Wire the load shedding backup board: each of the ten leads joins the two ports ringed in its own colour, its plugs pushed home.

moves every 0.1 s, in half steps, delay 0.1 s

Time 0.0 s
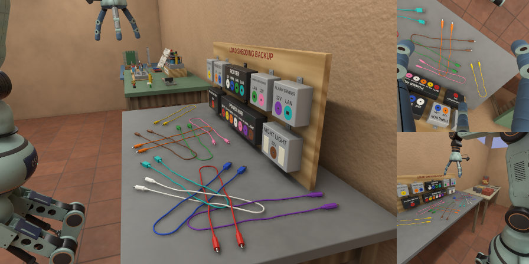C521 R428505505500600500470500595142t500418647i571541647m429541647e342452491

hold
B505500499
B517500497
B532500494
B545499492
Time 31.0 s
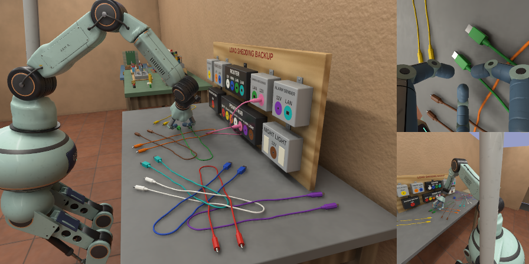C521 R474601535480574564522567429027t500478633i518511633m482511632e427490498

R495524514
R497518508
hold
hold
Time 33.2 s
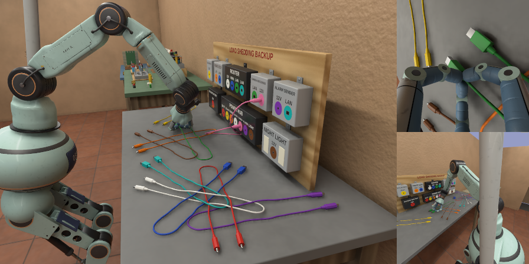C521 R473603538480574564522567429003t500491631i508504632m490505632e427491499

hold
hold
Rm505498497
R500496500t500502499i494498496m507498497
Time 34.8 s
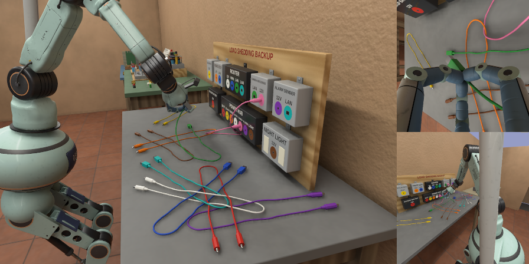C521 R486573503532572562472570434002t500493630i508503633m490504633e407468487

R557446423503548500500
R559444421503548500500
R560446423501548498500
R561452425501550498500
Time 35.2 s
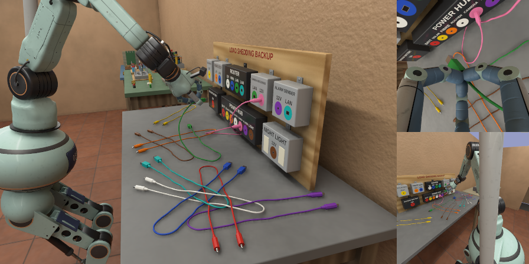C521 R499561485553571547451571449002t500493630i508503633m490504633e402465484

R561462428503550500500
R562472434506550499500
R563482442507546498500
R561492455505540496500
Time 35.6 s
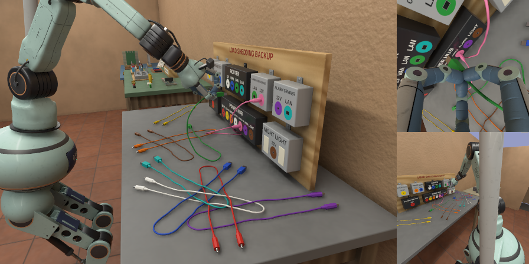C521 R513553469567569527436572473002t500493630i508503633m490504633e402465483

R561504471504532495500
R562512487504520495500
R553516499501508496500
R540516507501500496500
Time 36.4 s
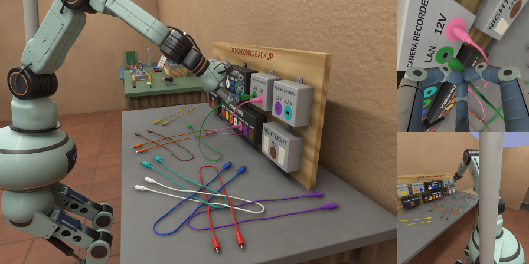C521 R530555464574565517435576489001t500493630i508503633m490504633e411473481

R502502501
R502502501497498500500
R503502502492492501500
R503504502489488502500
R503504502
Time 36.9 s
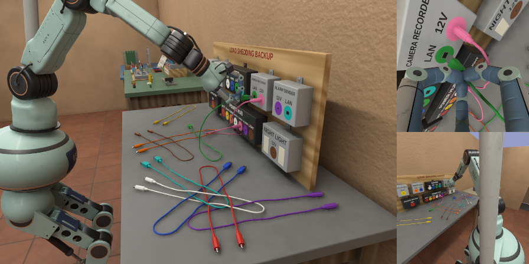C521 R530555464573566517436575485001t500493630i508503633m490504633e412473481

hold
hold
R500498500500498500500
R504498501499498502500
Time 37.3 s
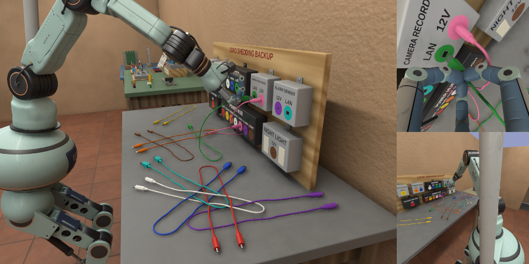C521 R531556464572567517436574480001t500493630i508503633m490504633e412474481

R509498502499498502500
R509498504
R509500504
R510500503
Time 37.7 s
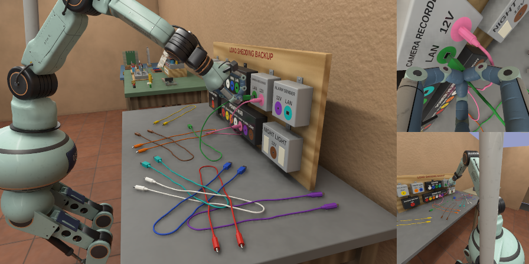C521 R532556465571568518435574479001t500493630i508503633m490504633e413475481

R509500502
R508500503
R509500504
hold
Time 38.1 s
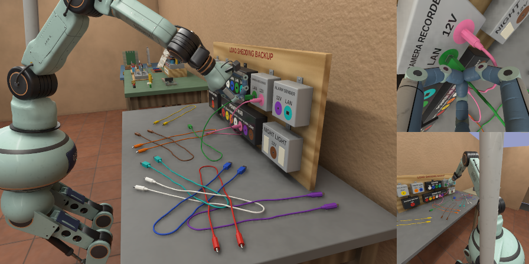C521 R534556465571568518435573479001t500493630i508504633m490504633e415476481

hold
hold
hold
R508500503
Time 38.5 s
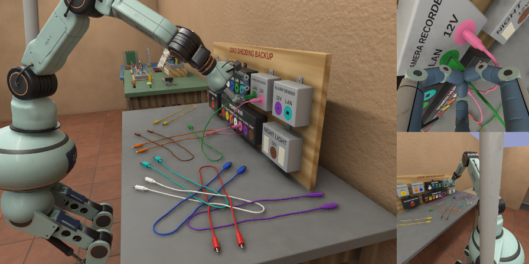C521 R534556465571568518435573479001t500493630i508504633m490504633e415476481

R514500505
R516500505
R518500506
R518500506
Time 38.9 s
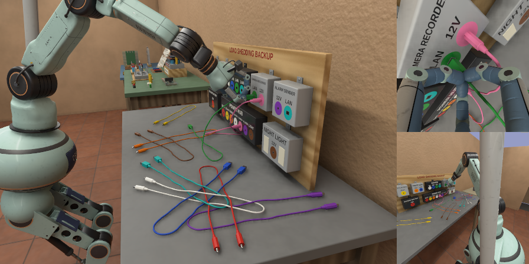C521 R535555465571568518435573479001t500494629i508505633m490505633e416477481

R518500506
hold
hold
R508502503t500502499
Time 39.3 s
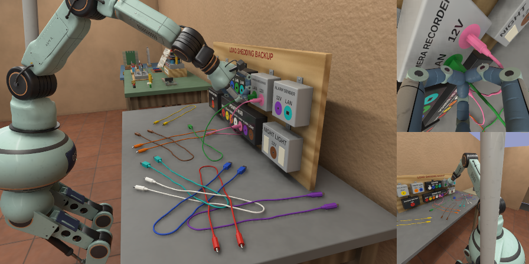C521 R537555466571568518435573479002t500495629i508506632m490506633e416478481

R500502500t500498501i494495495m507496495
R497502500t500490503i503500498m498501498
R496500499t500485503i509505500m492505500
R491494498t500485503i510506501m491506501
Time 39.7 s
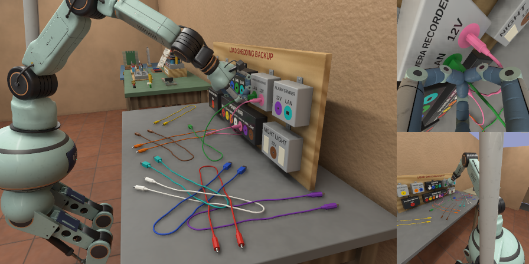C521 R536556466571568518436574479005t500490630i510505631m490505631e416477481

R487490498
R485482496t500497500
R484472495i501501500
R484460495498500499500t500501500
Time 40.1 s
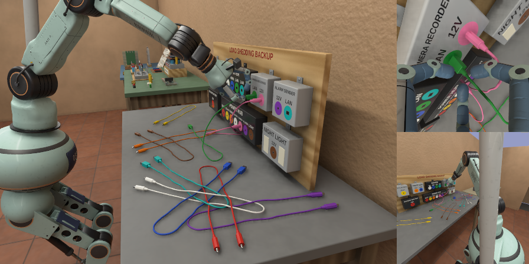C521 R534553465572568518436574479027t500478633i518511633m482511633e414475481

R478454499498498496500
R460466513496488499500
R442486531493476502500
R429514549494464505500
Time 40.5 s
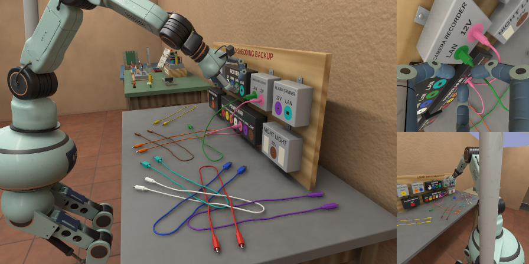C521 R528545466572567519437574475027t500479633i518511633m481511633e407469483

R422538561494456508500
R420550567494452508500
R420556570497450508500
R425558571497446508500
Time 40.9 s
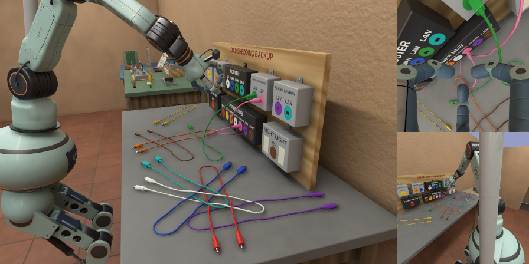C521 R511551479560571536445570454026t500479633i518511633m481511633e402464485

R431564573498446506500
R441568576499446504500
R450572577499446504500
R461574579501446506500
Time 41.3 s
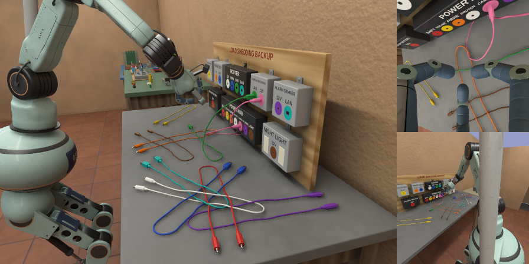C521 R496564495540574554465567434026t500479633i518511633m481511633e404466486

R473570580502446504500
R485566576503446502500
R495558574503448502500
R503552570500454503500
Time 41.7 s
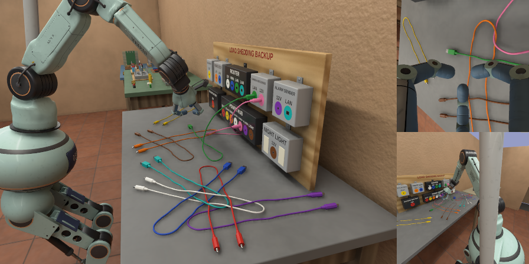C521 R488582515510574567496567426026t500479633i518511633m481511633e419480489

R505548564498458503500
R505546556498466503500
R501544548498474503500
R497538538500484503500
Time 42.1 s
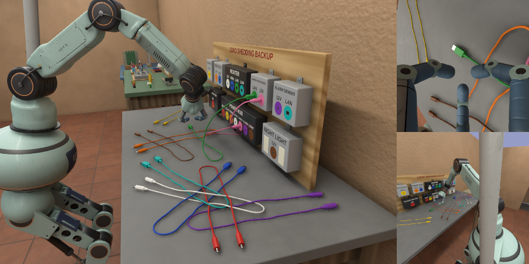C521 R488591527490575566515566427026t500479633i518511633m481511633e427490494

R496530529502492504500
R498516516
R499506504500500500500
hold
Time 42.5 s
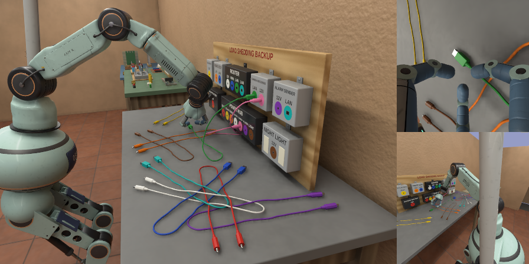C521 R488598534482574565519567428026t500479633i518511633m481511633e430496497

hold
R498510513500498500500
R494522525500496500500
R492528527
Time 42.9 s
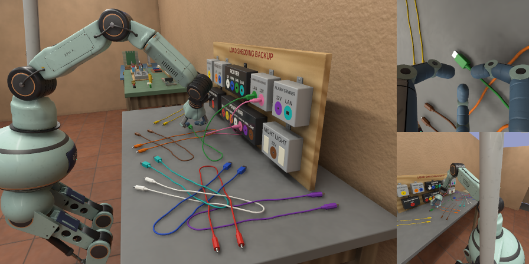C521 R487600536482574564521567429026t500479633i518511633m481511633e431497498

R494530521
R496526515
R498516509
hold
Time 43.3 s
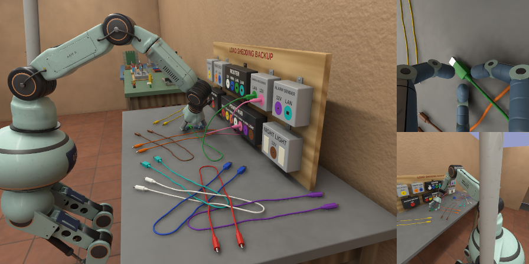C521 R486605540481574564521567429026t500479633i518511633m481511633e432500500

R500502500
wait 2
R500504500t500505500i496497500m505498500
hold
R500506500i495498500m505498500
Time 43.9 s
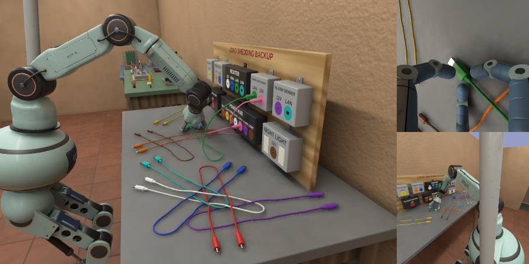C521 R486606540481574564521567429020t500482633i516509633m484508633e432500500

Rt500504500i495498500m505498500
Rt500504500i495498500m505499500
Rt500504500i495498500m505499500
Rt500504500i495498500m505499500
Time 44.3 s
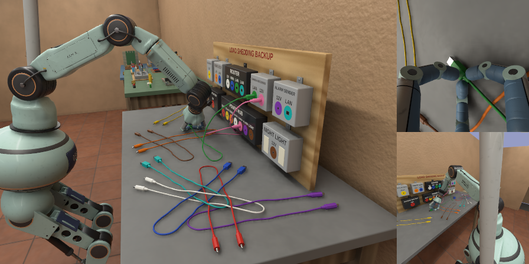C521 R486606540482574564521567429010t500486633i512506633m488506633e433500500

Rt500505500i495498500m505498500
Rt500505500i497499500m502500500
Rt500501498i497499497m503499497
Rt500502497i494497495m506497495
hold
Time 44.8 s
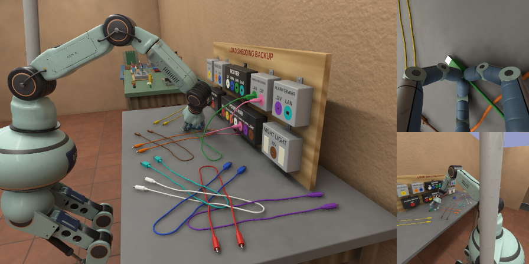C521 R486606540482574564521567429005t500490633i509505634m490505634e433500500

R499494502m505498496
R499486502
R500472500t500502500m505498497
R500466500t500501500
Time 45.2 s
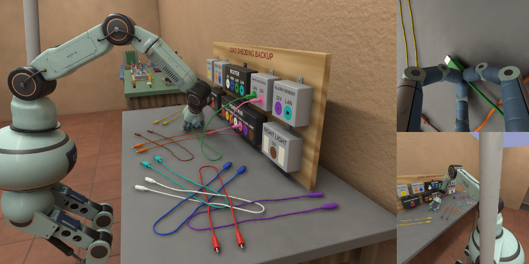C521 R486605540481574564521567429003t500491631i509504633m490504632e432499500

R500476500
Rt500501500m506498497
hold
hold
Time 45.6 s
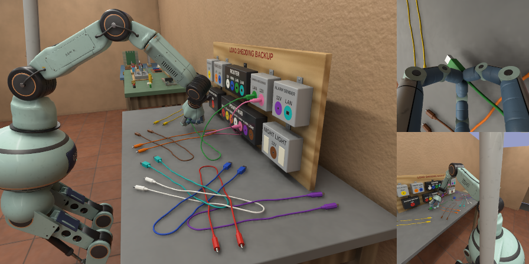C521 R486600540482574564521567429003t500492631i509504633m490504633e431496500

Ri494498496
hold
hold
hold
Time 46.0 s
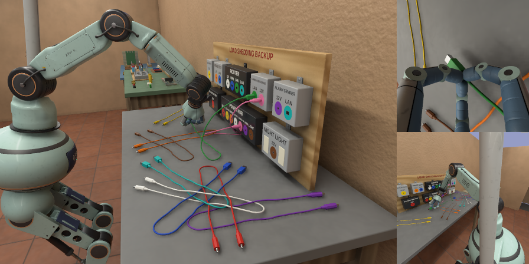C521 R486600540482574564521567429002t500492631i509504633m491504633e431497500

R500476497500502497500t500502499i493497495m507498495
R499454494501506496500t500504498i490496493m510496493
R498448483501518496500t500505497i489495492m511495492
R499454472501532498500
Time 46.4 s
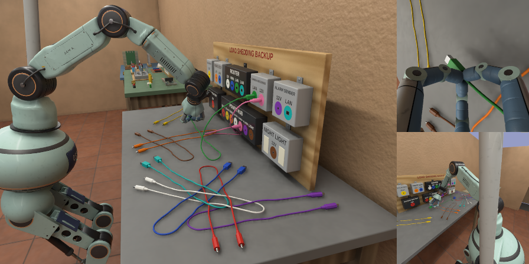C521 R486595539484575565521567428002t500493631i509504633m491504633e428492500

R499462462502544501500
R499468457500548503500
R502468457500550503500
R507466458500552503500
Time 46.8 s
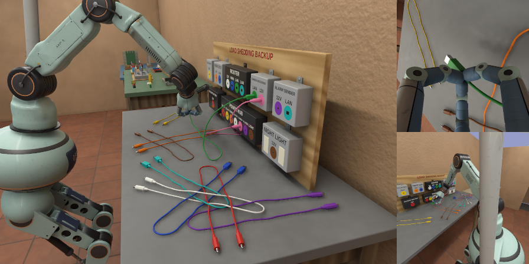C521 R486586532504574567498567426001t500493630i509504633m491504633e419480496

R511462458499552502500
R517456458500550500500
R525452456502552501500
R532450457500552503500
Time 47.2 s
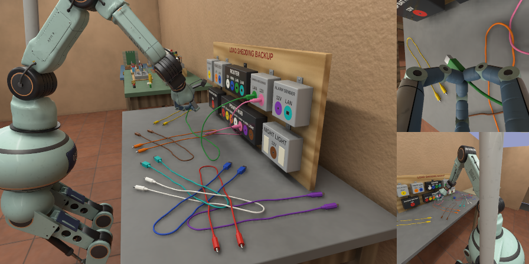C521 R490577522529574561469567433001t500493630i509504633m491504633e409470494

R538450456500550503500
R545448453502550501500
R547448453504552501500
R546450455504552501500
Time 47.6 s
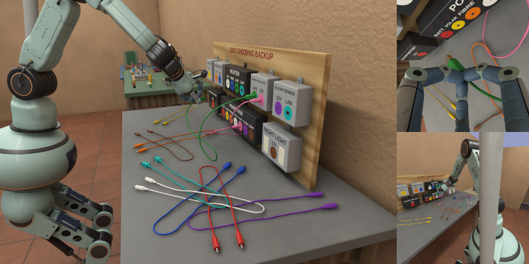C521 R500565510551574544442567454001t500493630i509504633m491504633e400463494

R543454459503548500500
R542458464502544497500
R549470474502534497500
R555484486502526494500
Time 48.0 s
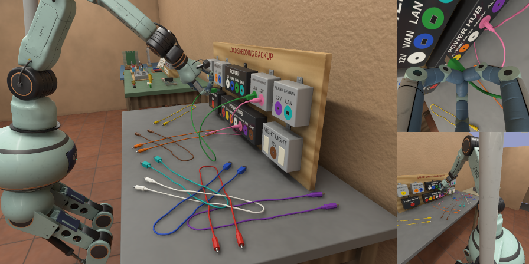C521 R508556502563573528431569476001t500493630i509504633m491504633e398461495

R551500498
R538508506
R521506506
R508502503
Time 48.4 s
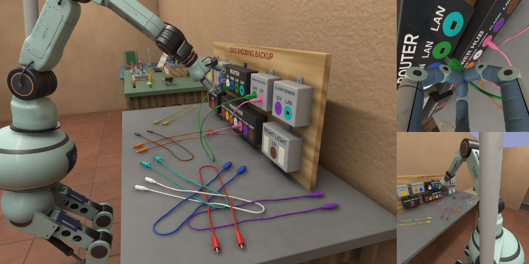C521 R520555500567571521431570484001t500493630i509504633m491504633e403465496

R500500500501500498500
hold
hold
R508500503506500502500
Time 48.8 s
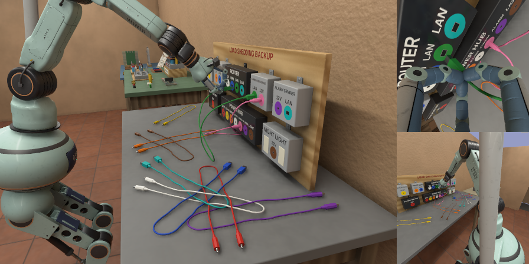C521 R520555500568570522431571485001t500493630i509504633m491504633e403465496

R515500506511502506500
R515502504508502506500
R510502503
R508500503
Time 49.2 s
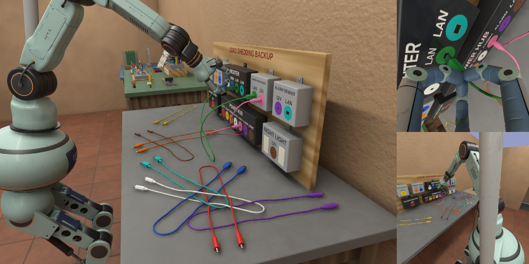C521 R522556501566571525429569489001t500493630i509504633m491504633e406467495

R508498503
R509498502
R509500502
hold
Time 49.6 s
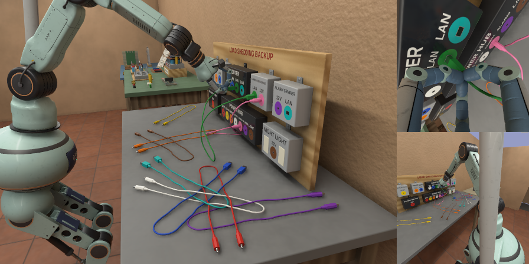C521 R524555502566571525429569489001t500493630i509504633m491504633e407468495

hold
R503500502
hold
hold
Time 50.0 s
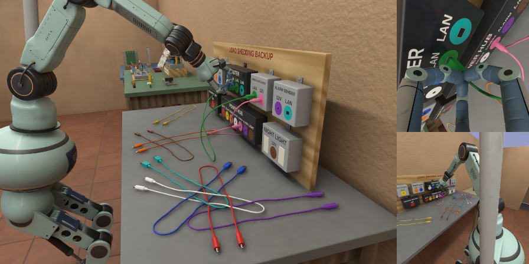C521 R524555502566571525429569489001t500493630i509504633m491504633e407468495

hold
R509502502
R513502502
R515500504
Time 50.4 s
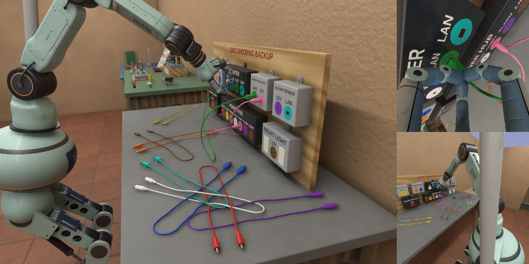C521 R525555502566571525429569489001t500494630i509504633m491504633e407468495

R516500505
R519502504
R521502506
hold
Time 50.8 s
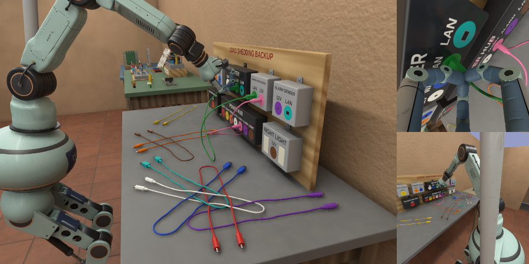C521 R527555503565571525429569489001t500495629i509505633m491506633e409469495

Ri488492492
hold
hold
R507502500t500501500i490493493m510494493
R501502498t500494502i498498497m502498497
